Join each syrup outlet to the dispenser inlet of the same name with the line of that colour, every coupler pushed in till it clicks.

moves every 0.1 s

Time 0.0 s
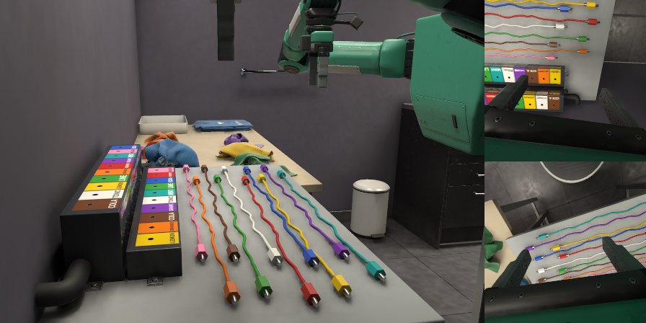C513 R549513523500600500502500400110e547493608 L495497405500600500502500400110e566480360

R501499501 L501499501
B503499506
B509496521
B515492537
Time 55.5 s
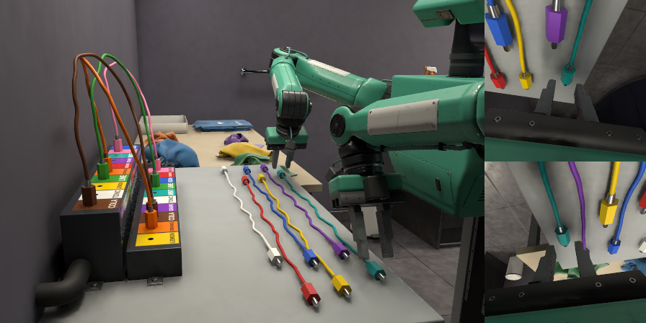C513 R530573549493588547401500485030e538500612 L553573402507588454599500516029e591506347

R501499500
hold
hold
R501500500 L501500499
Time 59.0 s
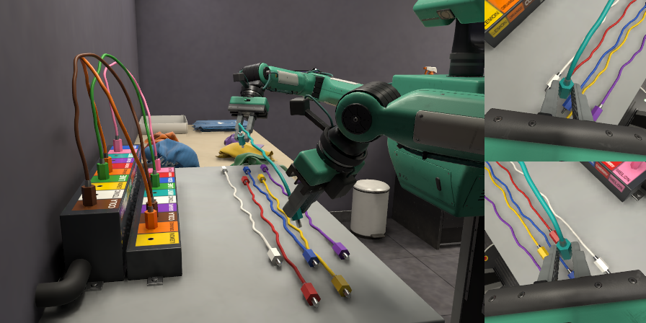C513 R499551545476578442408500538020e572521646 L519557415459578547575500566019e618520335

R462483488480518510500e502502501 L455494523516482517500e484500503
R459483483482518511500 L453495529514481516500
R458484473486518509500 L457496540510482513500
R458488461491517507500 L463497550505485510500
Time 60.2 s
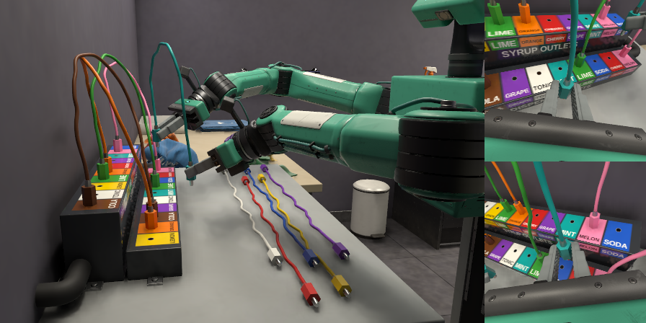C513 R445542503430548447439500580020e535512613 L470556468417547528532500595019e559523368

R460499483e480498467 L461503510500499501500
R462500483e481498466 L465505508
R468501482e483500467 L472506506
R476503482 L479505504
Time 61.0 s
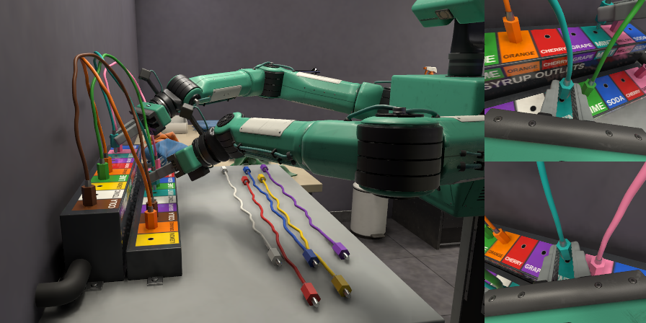C513 R425543493430547447440500580020e524513593 L451559472416547528531500595019e551526380

R502499499
hold
hold
hold
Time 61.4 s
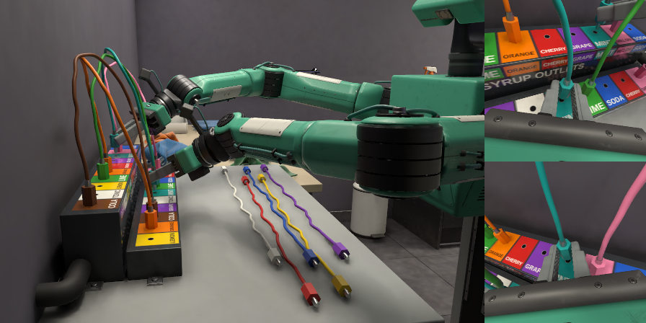C513 R425543493430547447439500580020e524513593 L452559472416547528531500595019e551526380

hold
L502498499
hold
R502498499
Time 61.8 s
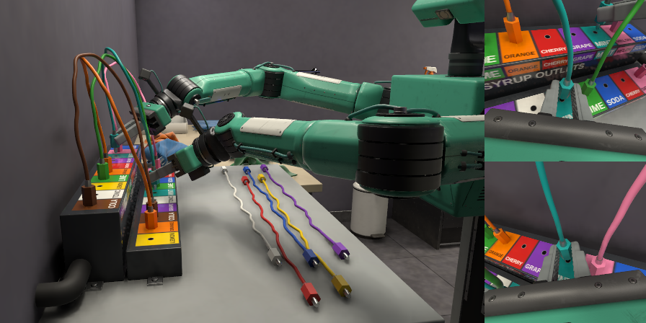C513 R425543493430547447439500580020e524513593 L452559471416547528531500595019e551526380

L501499500
hold
R501499500
R501500500 L501500500
R501502499 L501502500
R501504499 L501504500
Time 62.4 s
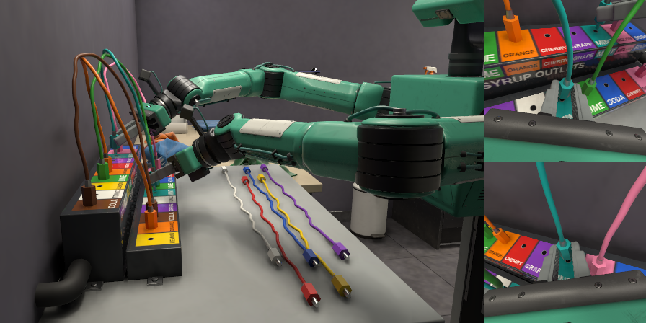C513 R425544493430547447439500580020e524513593 L452560471416547528531500595019e551526380

R502506500 L501505500e498501503
R502507500 L501507500
R502509500 L501509500
R501512500 L501512500
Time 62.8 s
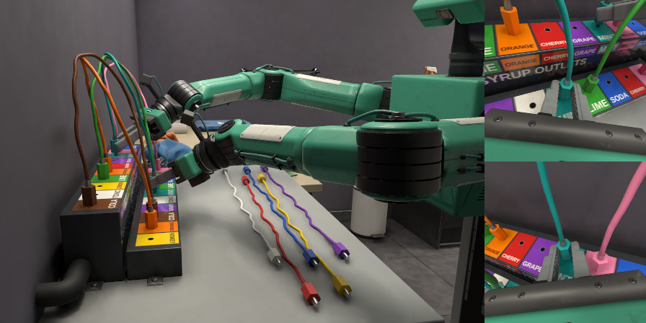C513 R425547493429547447440500580020e524515593 L452563471416546528531500595019e550527380

R501516500 L501515500
R501515500 L501515500
hold
R501507499 L501507500
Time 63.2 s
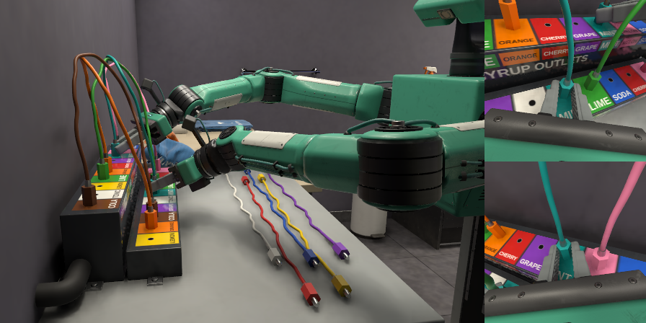C513 R425548493429545446440500580020e523517593 L452564471415545528531500595019e550530380

R501501499e499494495 L500501500
R501498499 L501497500
R501497499
L501497500
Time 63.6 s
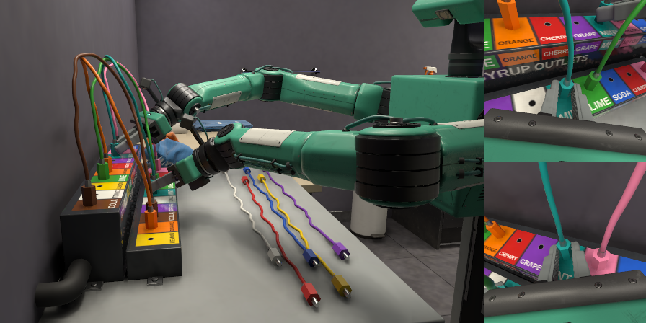C513 R425548493430548447439500580020e524515593 L452564471416547528531500595019e550529380

hold
hold
R501497500500500501514 L501497500500500500514
R501497500500500501510 L501497500500500500510
hold
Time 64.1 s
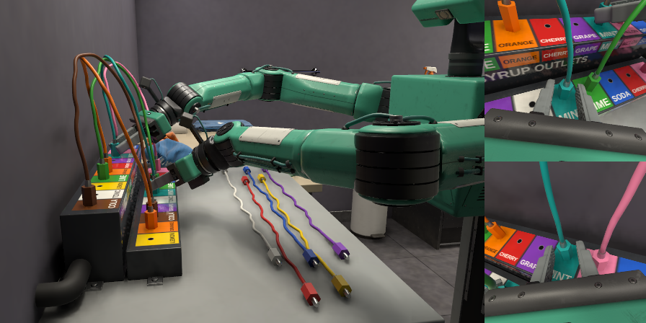C513 R425548493430547447439500580030e524515593 L451564472416547528531500595033e550528380

hold
hold
hold
hold
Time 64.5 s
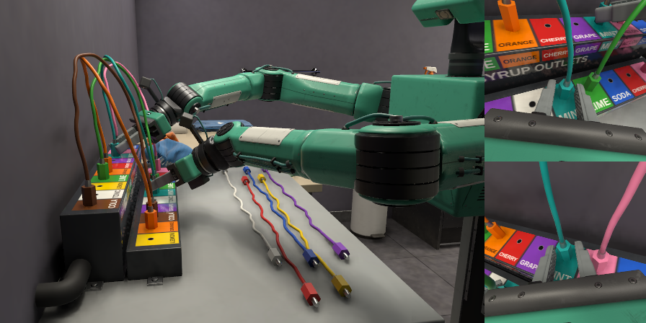C513 R425548493430547447439500580030e524515593 L451564471416547528531500595029e550528380

R509495507 L509497497
R518492514 L516494495e506496491
R529489518 L522490493e509495487
R536488518 L525489493e510495486
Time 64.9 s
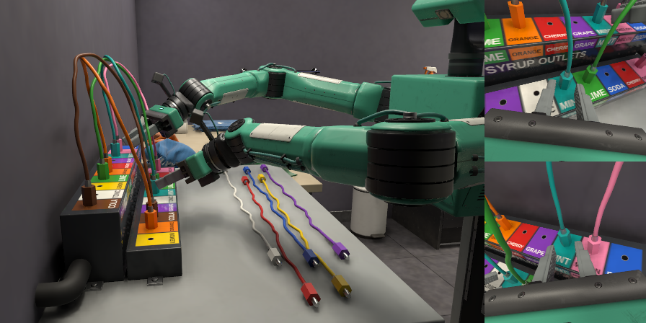C513 R434545499430547447440500580030e527513601 L458561469416547528531500595029e553527376

R540490517 L525489493e510494487
R542492514 L523488493499501500500e510491488
R546496515 L524488492498502499500
R549498518502499499500e521500530 L528488490497502497500
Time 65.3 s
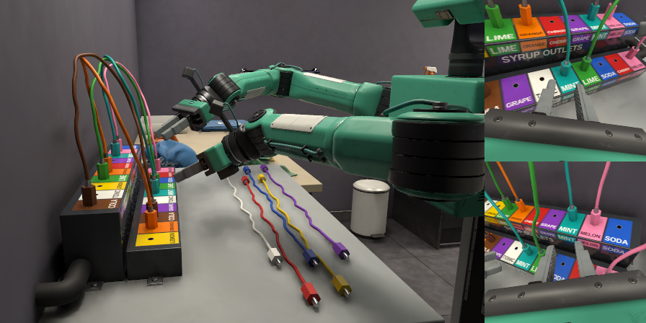C513 R453542505430547447440499580030e535513614 L469557466417549528533501594029e558523370

R551501522506497497500e523494528 L536492480494504495500
R551503523509495496500e524491526 L543498469491506492500
R547507521512493495500e522491522 L544502457489508490500
R539511519515492494500e516491514 L541503450488509489500
